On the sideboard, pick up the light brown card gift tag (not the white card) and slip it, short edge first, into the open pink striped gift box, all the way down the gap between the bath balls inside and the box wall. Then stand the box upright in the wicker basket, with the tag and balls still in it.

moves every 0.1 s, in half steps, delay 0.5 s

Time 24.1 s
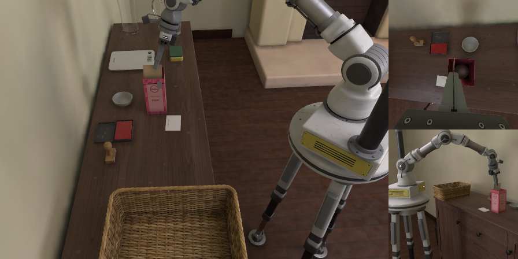C544 R462672506467593482494517598000e558578491

R500528500e498516509
R500514500e502508508
hold
hold
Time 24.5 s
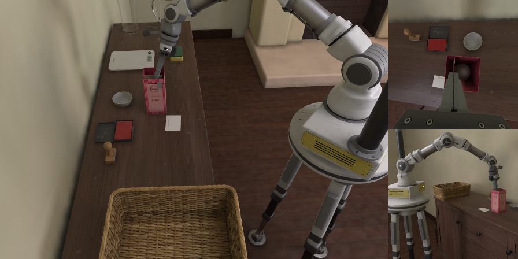C544 R462682506467593482492516598000e555583491

hold
R500500500502500500510
R500500500502500500507
hold
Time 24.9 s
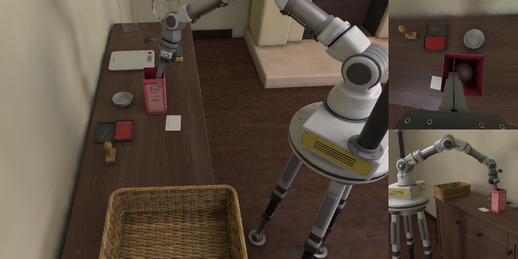C544 R462687506467593482492516598000e554587493

hold
hold
hold
R502484501
R507468502
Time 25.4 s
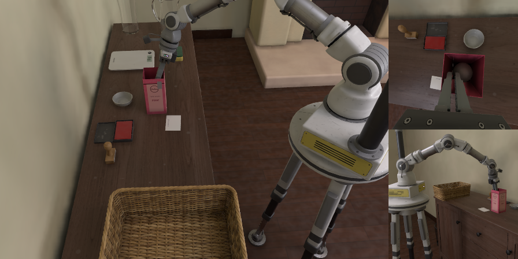C544 R462687505467593483492515598004e554587493

R510444506500500502500
R513434509499500504500
R512442516503500512500
R512464524505502521500
R511484530506502532500
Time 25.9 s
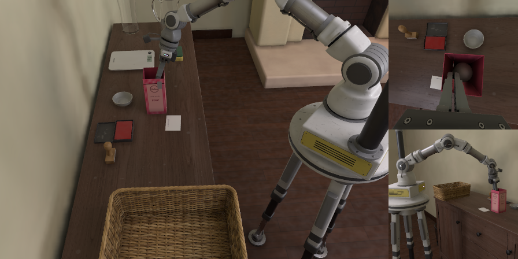C544 R463686506467593483492515599004e554586493

R510496534507502537520
R509502537510502539500
R509502535510504539500
R508502533507504537500
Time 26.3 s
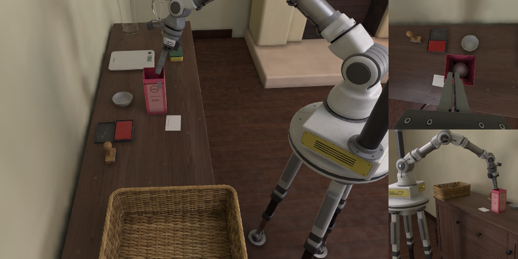C544 R465675508462591484491514599004e559578492

R510500533507502535500
R506500525507502527500
R504500517505502519500
hold
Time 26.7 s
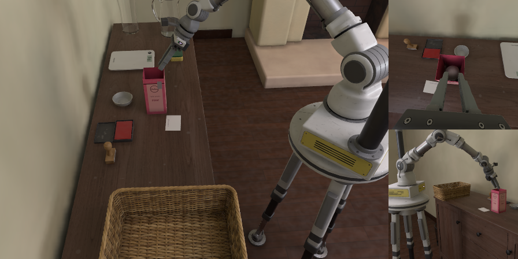C544 R466674515441580489491507599024e571575501

hold
hold
hold
R492506500
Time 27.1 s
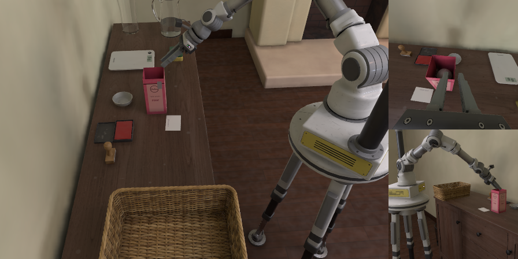C544 R468674521425566494492501600024e585583514

R482514500
R469526499
R461534499
R456538498
R456536498
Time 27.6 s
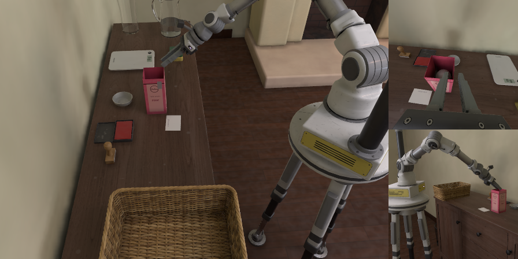C544 R468674521423564494492500600024e587585516

R465528500
R477518499
R489510498
hold
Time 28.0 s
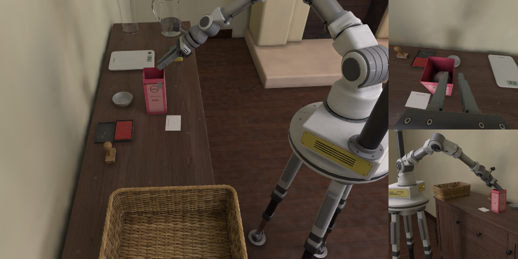C544 R463678521423564494492500600024e582589516

hold
R500498502500500500476
hold
hold
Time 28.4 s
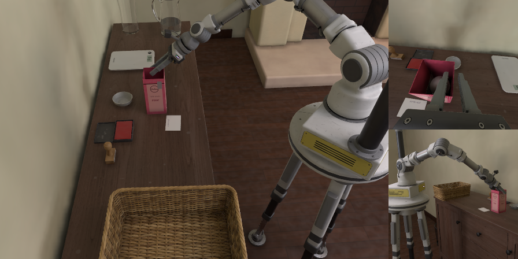C544 R456684520424564494492500600024e575596515

R500500500
hold
hold
R500488500
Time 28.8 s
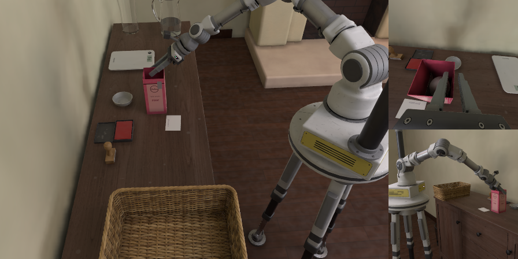C544 R455684520424564494492500600020e575596515

R500474500500500500504
R498446500
R500430498
R500430500
R502448500
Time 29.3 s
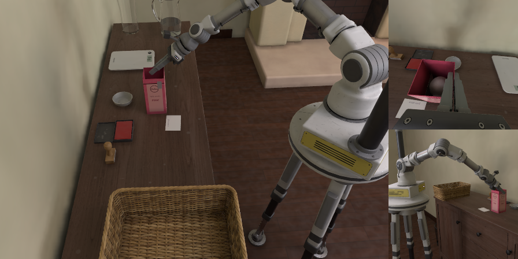C544 R455684520424564494492500600002e575596515

R500472500
hold
hold
hold
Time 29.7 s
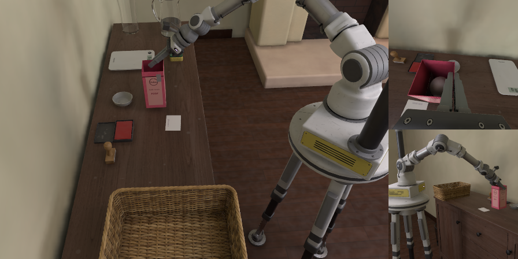C544 R455674521424564494492500600003e575589513

hold
R503490487498498500500
R505480468498494500500
R510462438500490500500
R512452413500486500500
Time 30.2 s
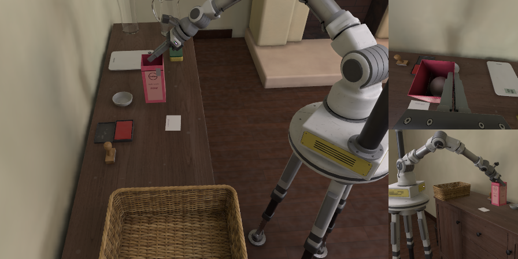C544 R455669520424564494492500600003e576585511

R514440396500484500500e519450477
R515440391498482500500e521450474
R514440389498482500500e517450469
R516442387498480500500
R515448385498480500500
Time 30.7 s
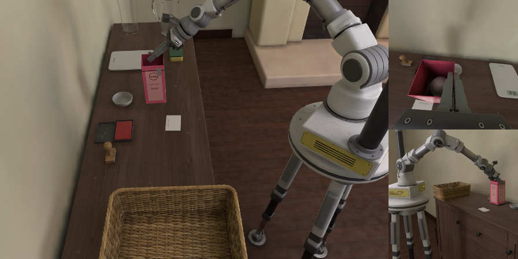C544 R456666515424564491489500599003e577581509

R516454387498482500500
R517464383500482500500
R518474380500482500500
R518484378500482500500
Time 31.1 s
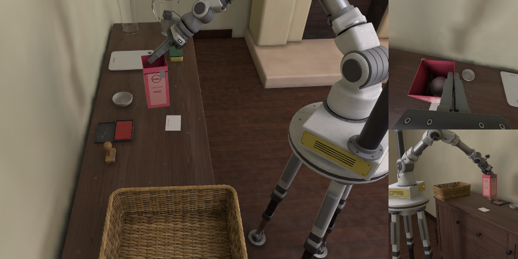C544 R459655494425564483478500597003e581571504

R517492376498484500500
R517496376498484500500
R519500376498484499500
R519500374500482498500
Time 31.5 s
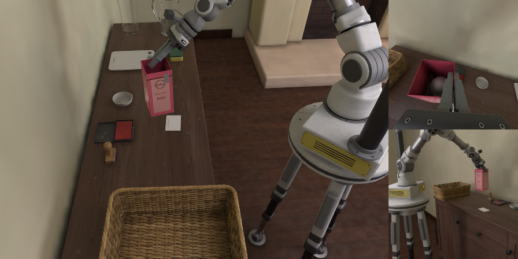C544 R463646472428564473466500594003e583562497

R519502374500482498500
R519500376500484500500
R521500375498484500500
R521500375498484500500
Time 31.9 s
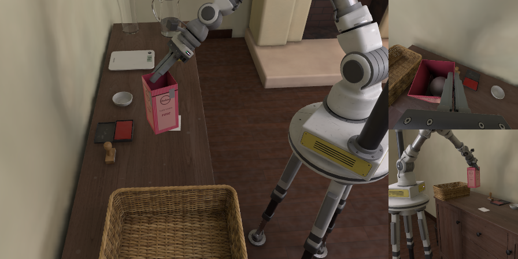C544 R467644448431564466455500589003e581558490

R521500373498482500500
R519500376500484500500
R521500375500484500500
R521500373500484498500
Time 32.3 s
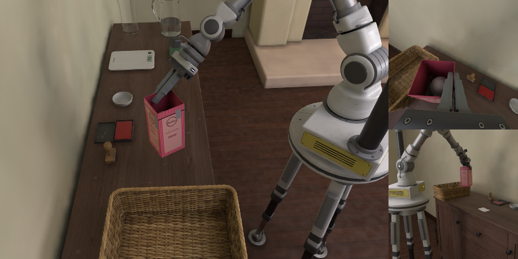C544 R471644423436564458445500584003e576555481

R520500378500484498500
R518500387500484500500
R517500401498486500500
R512500431498490500500
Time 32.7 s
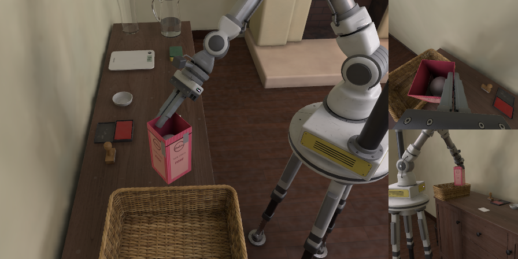C544 R476645399441564451436500577003e570554471

R508498455
R503498479500498500500
hold
hold
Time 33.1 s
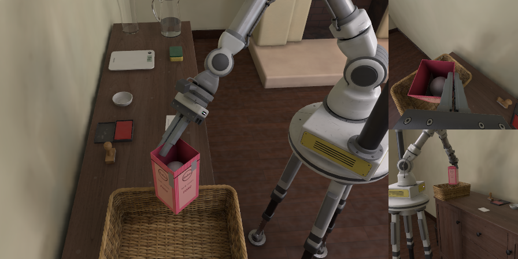C544 R480645375446564445428500570003e564553458

hold
R502498500
hold
R502500500
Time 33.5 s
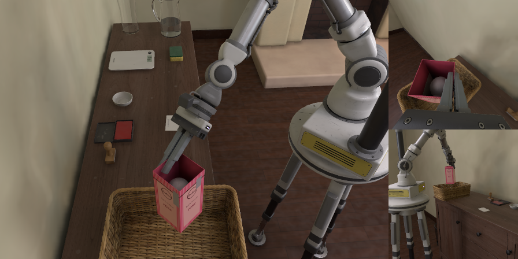C544 R482645364449564442425500566003e562554451

R500512500
R500528500
R500556500
R502580500
R502596500
R502600501
R502596501
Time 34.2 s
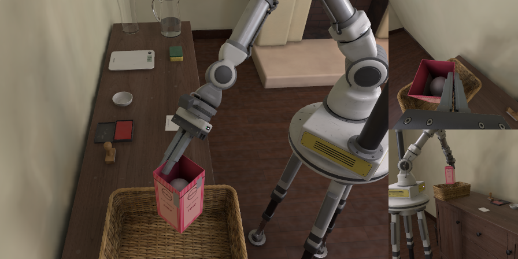C544 R482646364449564443425500566003e561554451

R502588501
R500568500
R500548500e477538499
R500530500
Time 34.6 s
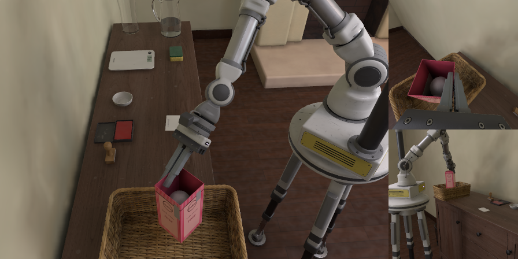C544 R482660364449564443425500566003e552564454

R502520500
R500508502
R502504501
hold
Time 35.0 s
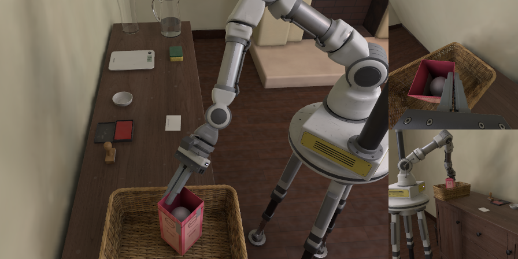C544 R483678364449564442425500566003e542578457

hold
R504504499500500500527
hold
hold
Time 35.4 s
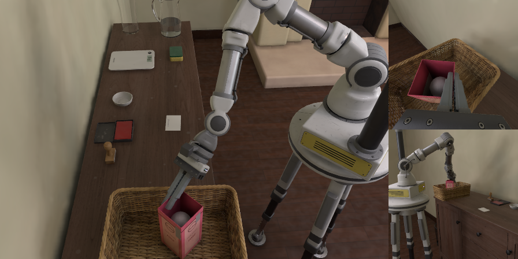C544 R482682364449564442425500566003e540581456

hold
hold
R503492503
R509484510
